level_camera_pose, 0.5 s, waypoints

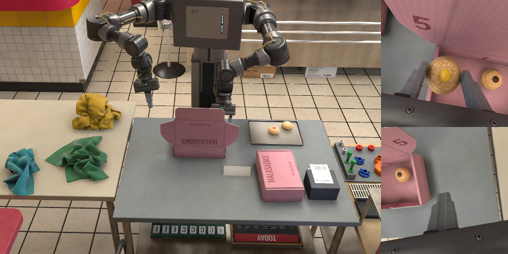R -186 1101 1559, 16 94 -31, -99 16 -1, 0. L 149 1183 1476, -4 87 -49, -100 0 8, 53. Camera 2092, 0 62 78, 100 0 0
R454775640516594469401516499000 L537796619496587451400500508053

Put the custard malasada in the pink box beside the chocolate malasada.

L521813618495587451400500510052
